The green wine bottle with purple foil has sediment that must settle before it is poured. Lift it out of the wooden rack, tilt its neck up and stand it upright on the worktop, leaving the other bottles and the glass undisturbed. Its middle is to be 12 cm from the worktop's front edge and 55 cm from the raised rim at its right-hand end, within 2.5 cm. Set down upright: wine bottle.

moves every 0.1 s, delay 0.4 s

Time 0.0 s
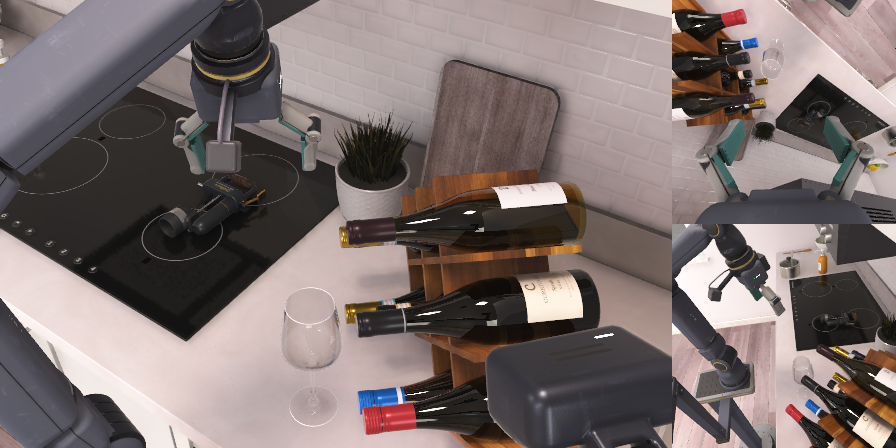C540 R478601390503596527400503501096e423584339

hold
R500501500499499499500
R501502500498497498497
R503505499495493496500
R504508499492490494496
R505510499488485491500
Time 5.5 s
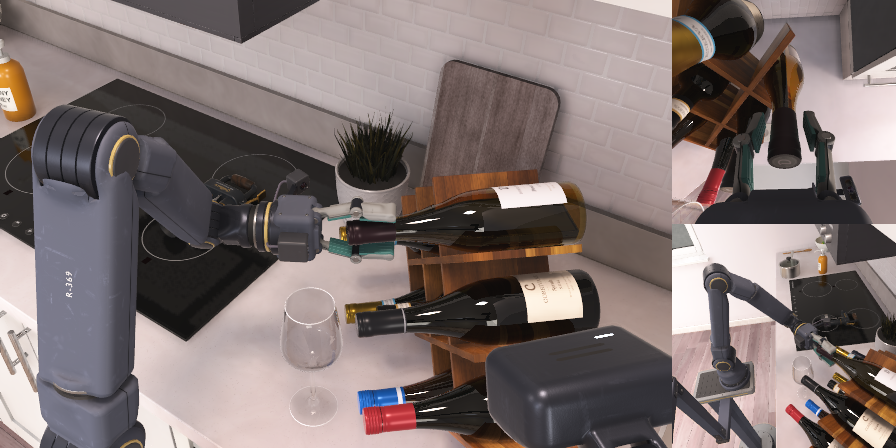C540 R514642412600499490499400500046e446585372

hold
hold
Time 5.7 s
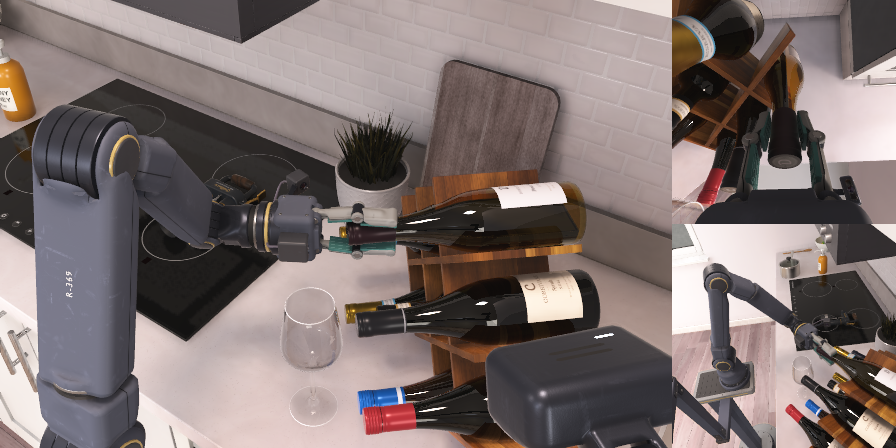C540 R514642412600499490499400500033e446585372

R500500500
R500498500
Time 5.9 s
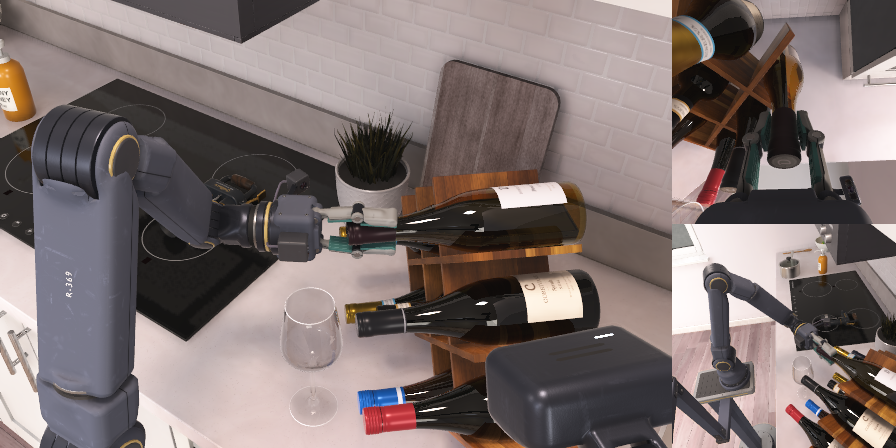C540 R514642412600499490499400500033e446585372

R500495500
R499490500
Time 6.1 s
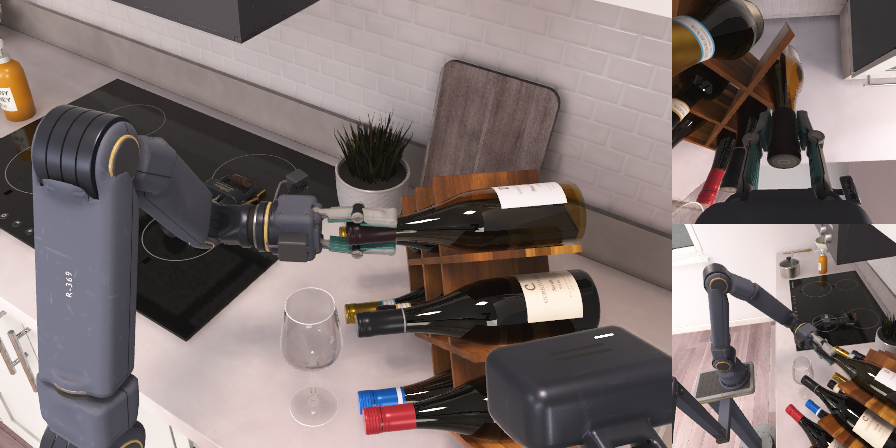C540 R514642412600499490499400500033e446585372

R498485500
R497480500
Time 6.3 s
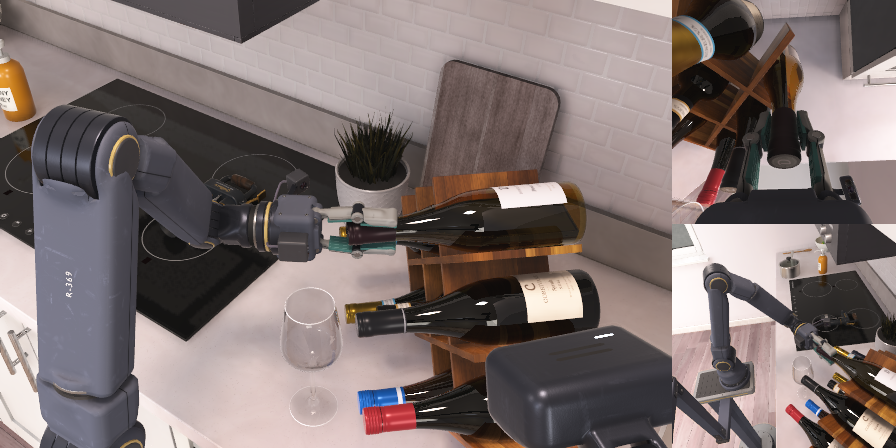C540 R514642412600499490499400500033e446585372

R496478500
R495479499
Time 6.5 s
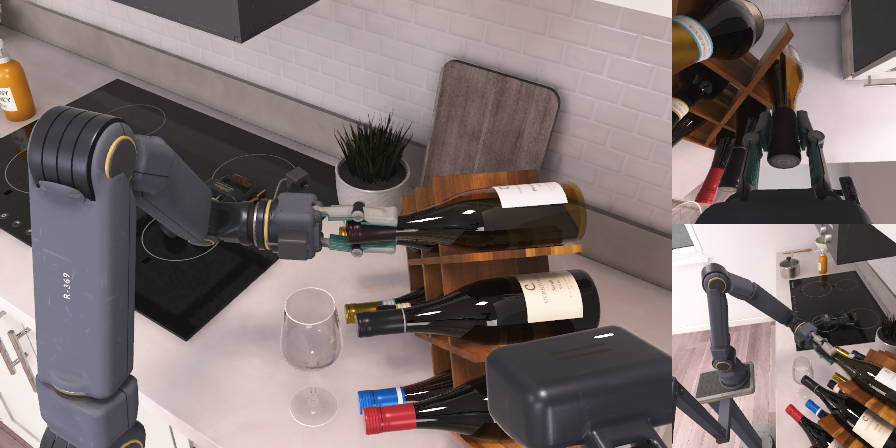C540 R514642412600500491500400500033e445585371

R495480499501500491500
R496486499
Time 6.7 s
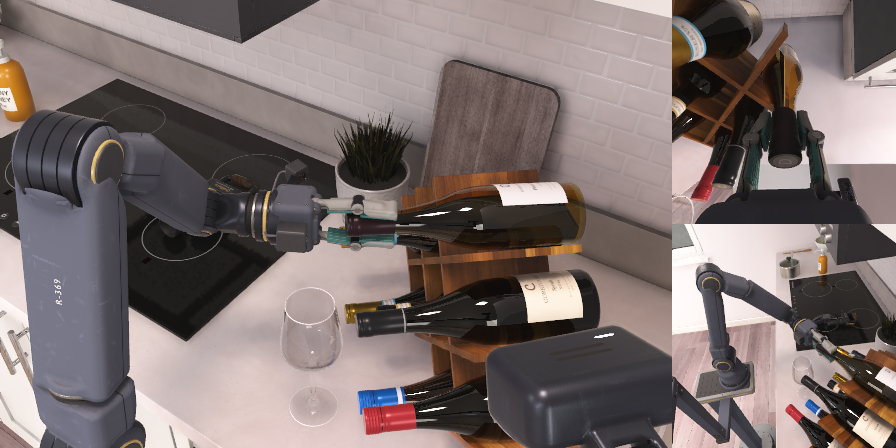C540 R513639412600503490503400500033e443584368

R497492500
R499495499501500494500
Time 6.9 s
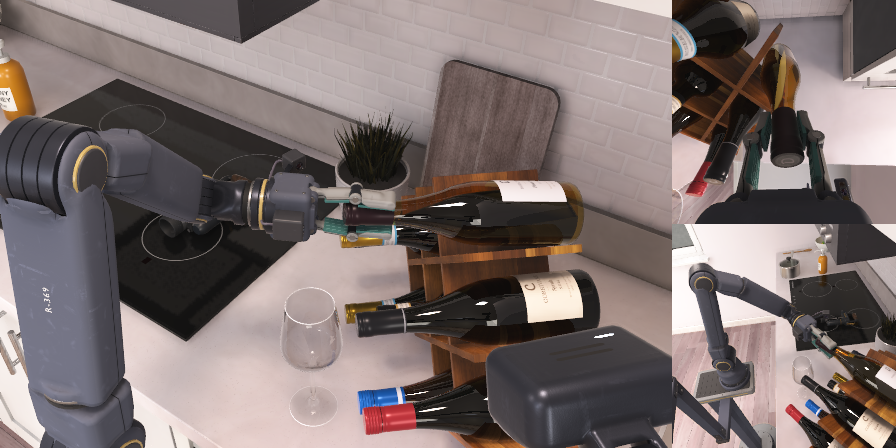C540 R512635413599505491505400500033e441583365

hold
hold
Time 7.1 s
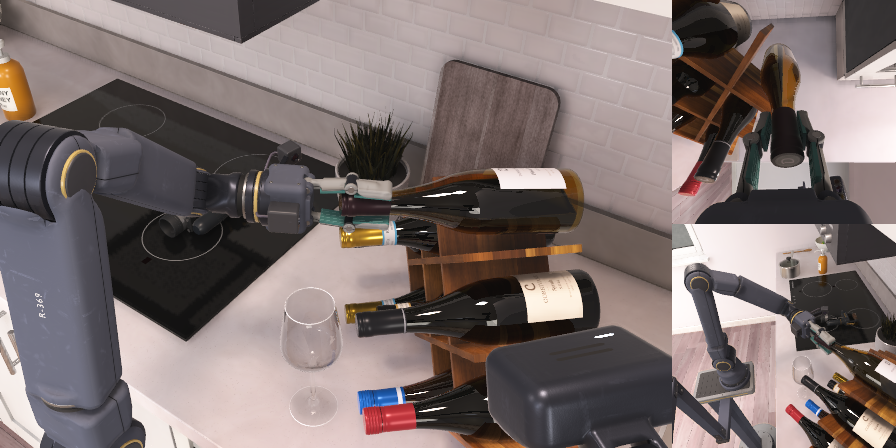C540 R511631412600501490501400500033e439583362

hold
hold
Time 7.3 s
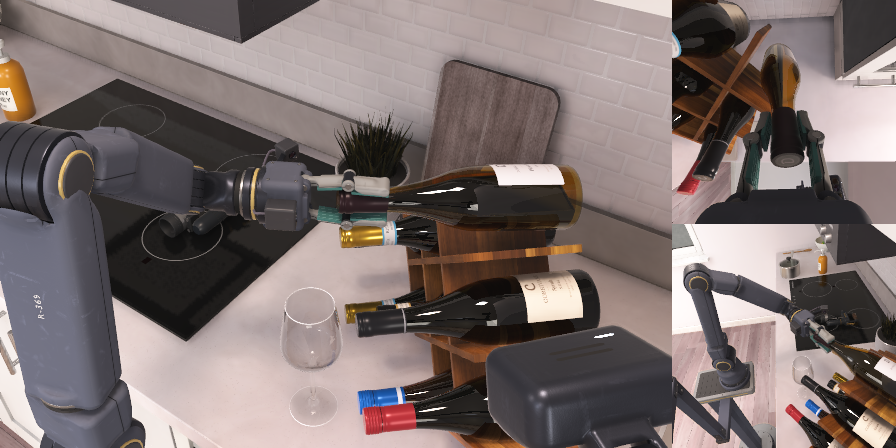C540 R511631412600502491502400500033e439582362

hold
hold
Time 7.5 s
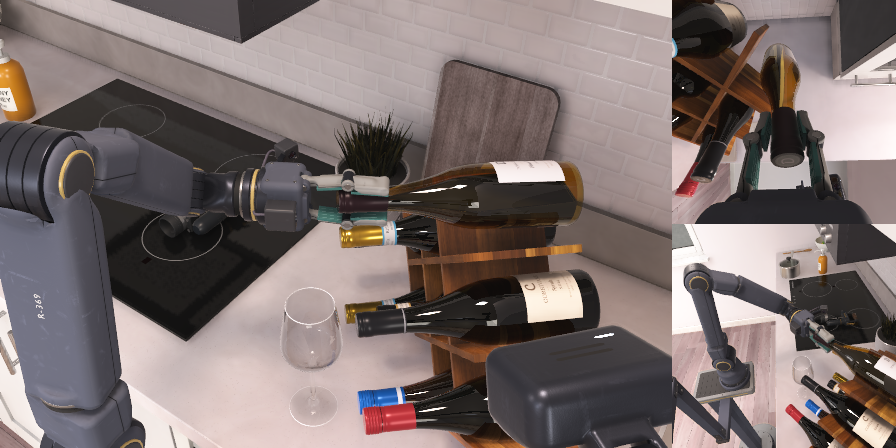C540 R511630412600501491501400500033e439582362

R501496499
hold
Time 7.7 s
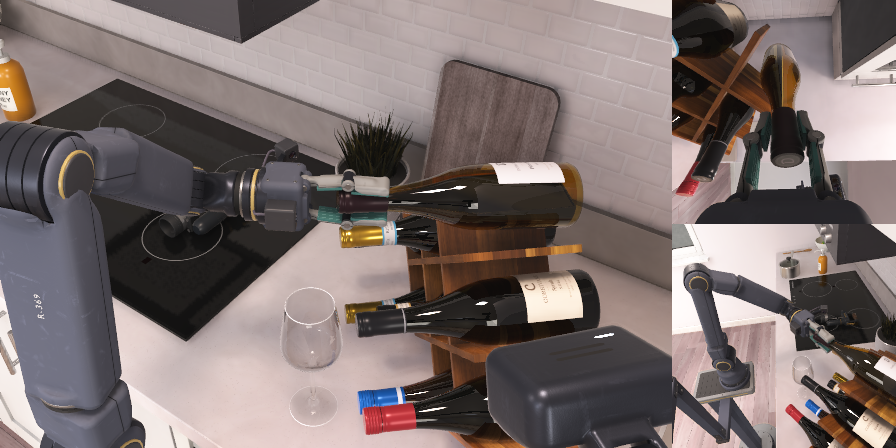C540 R511630412600501491501400500033e439582362

hold
hold
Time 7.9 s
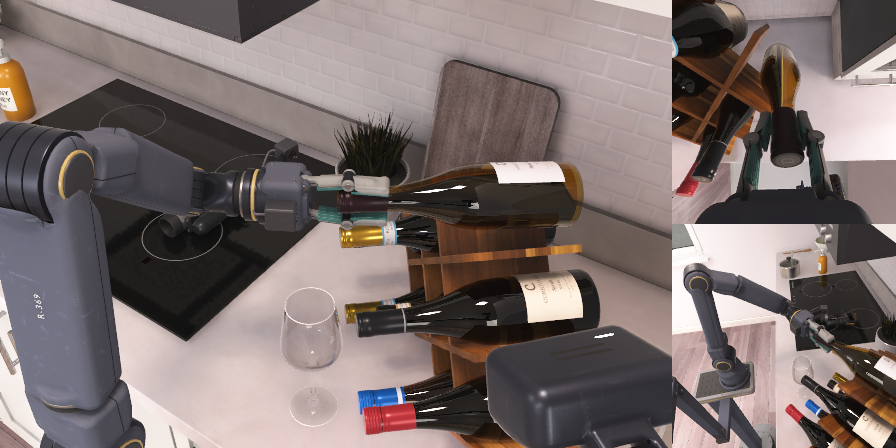C540 R511630412600501491501400500033e439582362

R496495499
R491491497500500496500
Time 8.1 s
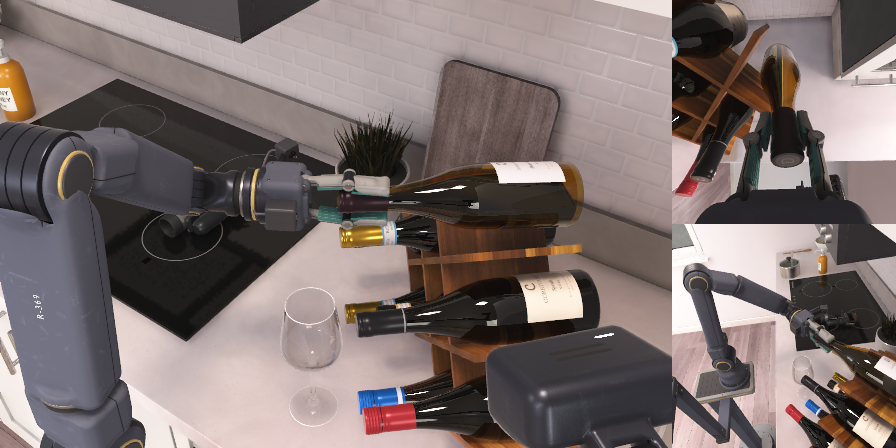C540 R511630412600501491501400500033e439582362

R485486495500499498500
R478481493500498499500
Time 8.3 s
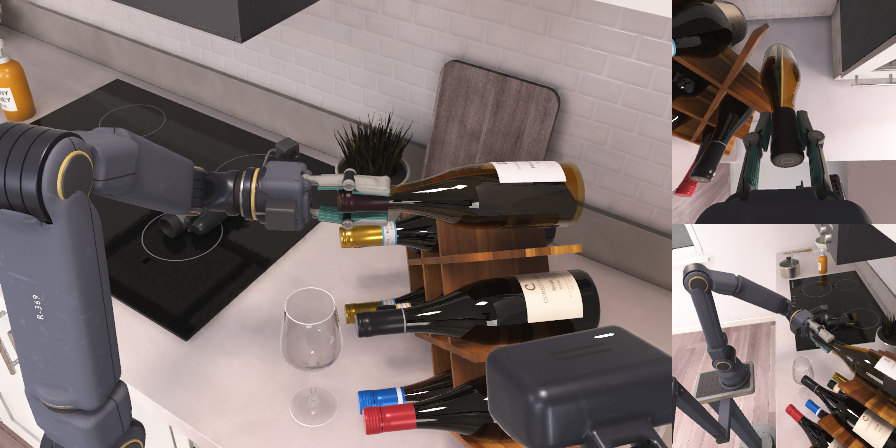C540 R511630412600501491501400500033e439582361

R471476490500498500500
R465471488500498502500
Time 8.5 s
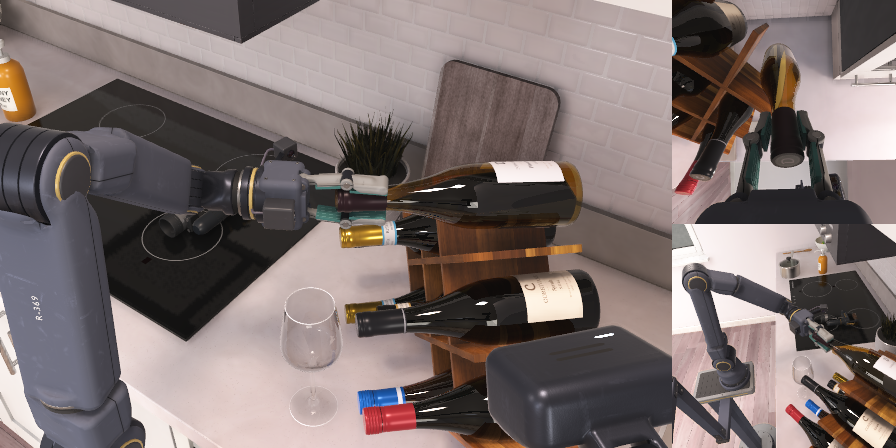C540 R510629412600501490502400500033e439582361

R461469488499496503500
R459470488498495503500
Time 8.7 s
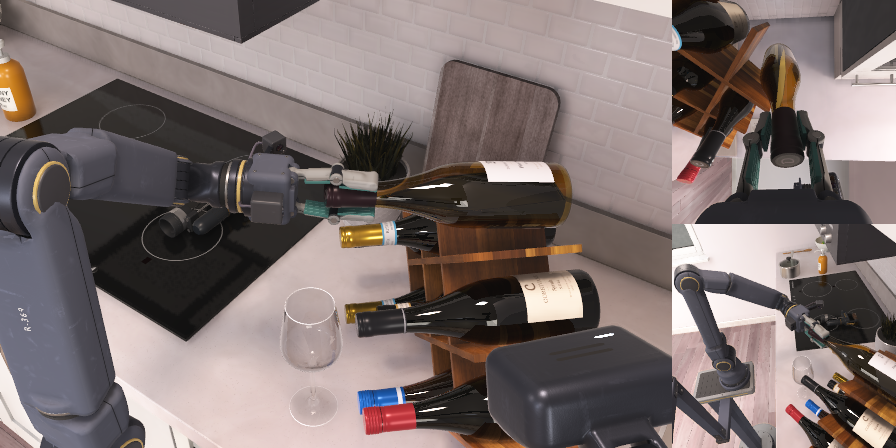C540 R506627411599506492506400501033e436582357

R459472491498494504500
R461474494498492506500
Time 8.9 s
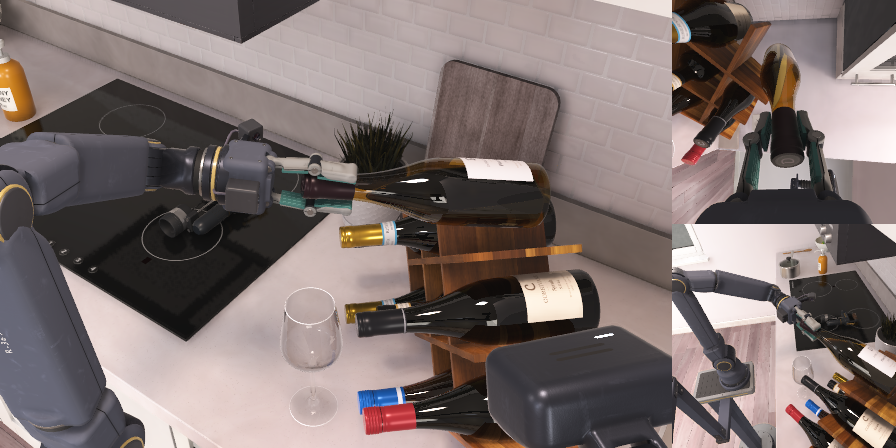C540 R498622408599513493513401502033e431582348

R465479497498490507500
R469484500498490506500
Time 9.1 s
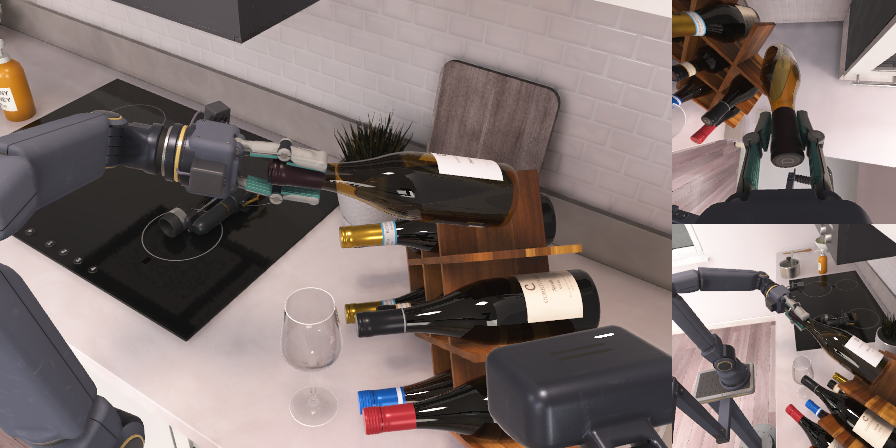C540 R489616406598522497522402504033e427583338

R473488503497490506500
R475491505497490506500
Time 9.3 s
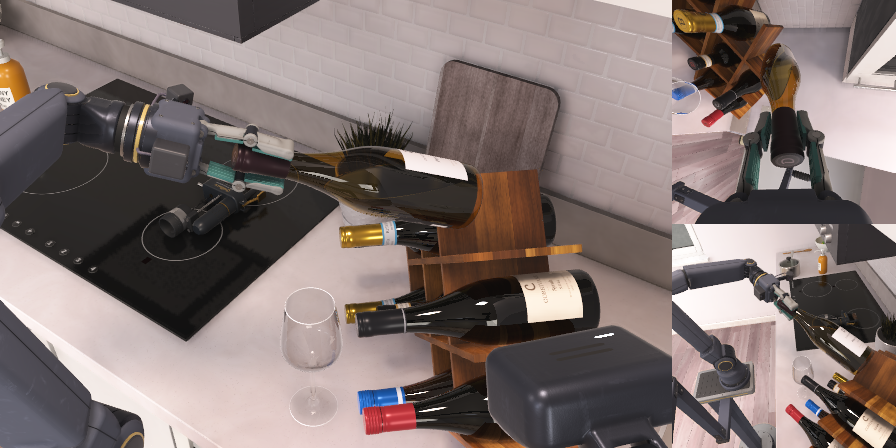C540 R480610404595531500531405508033e425585331

R478494506497490506500
R481497507496490506500
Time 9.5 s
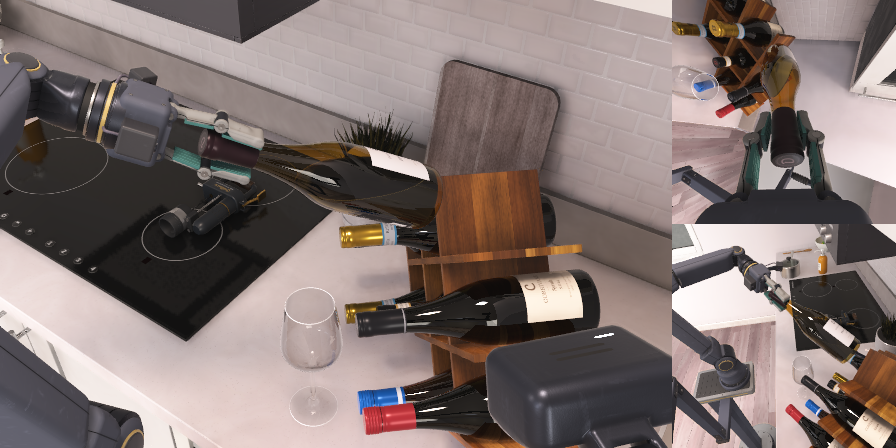C540 R472607403590542507541410513033e425587326

R484500509495490507500
R486503509495490507500
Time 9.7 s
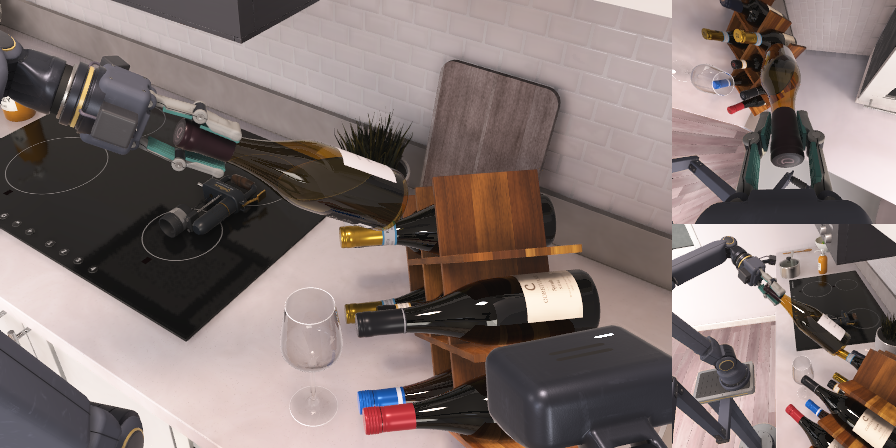C540 R466605404585551512548415520033e426587324

R488507509495491507500
R492511509495491507500
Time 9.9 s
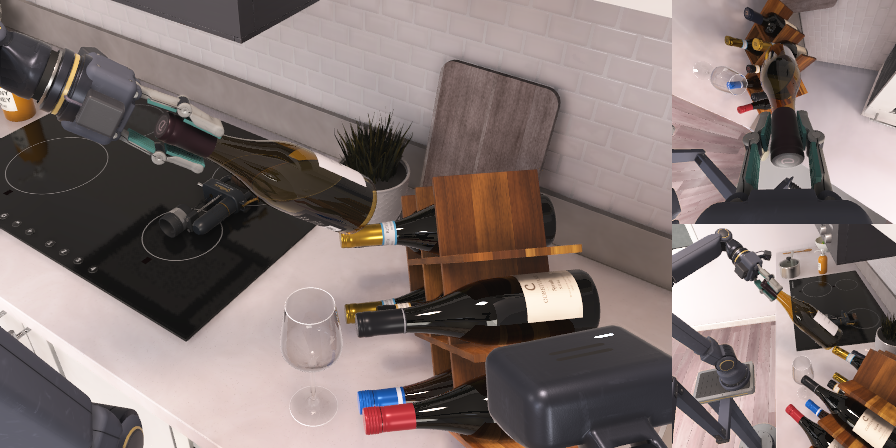C540 R461604405579559516554421528033e427587324

R496516508494492508500
R499519508492494508500
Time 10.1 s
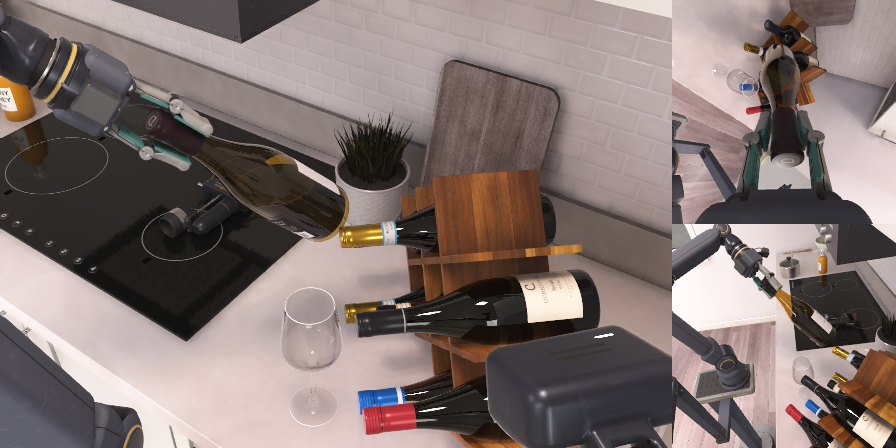C540 R458605407571568518559428537033e429586325

R503523507491494508500
R505526506492495509500
